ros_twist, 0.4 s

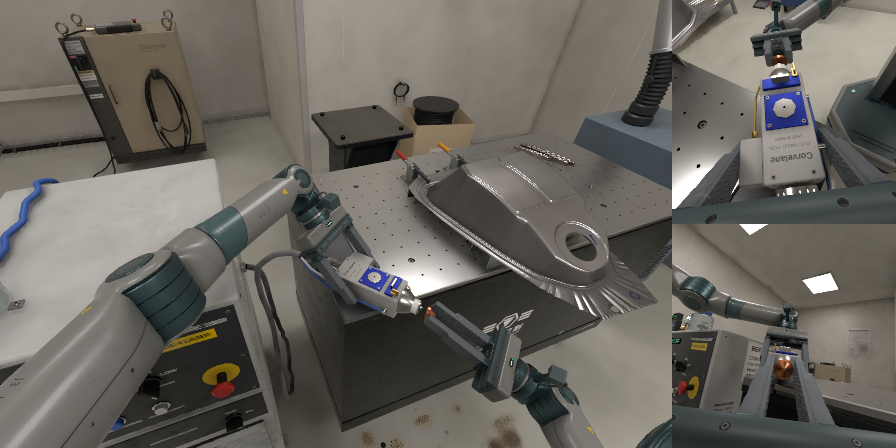R 427 -347 32, 73 57 37, 62 -79 1, 26. L 564 -252 21, -52 -42 -74, -62 79 -1, 98. Camera 135 -33 578, 73 -27 -63, -35 -94 0

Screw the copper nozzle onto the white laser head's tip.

right_twist: {linear: {x: 0.007, y: 0.005, z: 0.000}, angular: {x: -0.02, y: 0.01, z: 0.00}}
right_gripper: {position: 0.000}
left_twist: {linear: {x: 0.000, y: 0.000, z: 0.000}, angular: {x: 0.00, y: 0.00, z: 0.00}}
left_gripper: {position: 0.088}
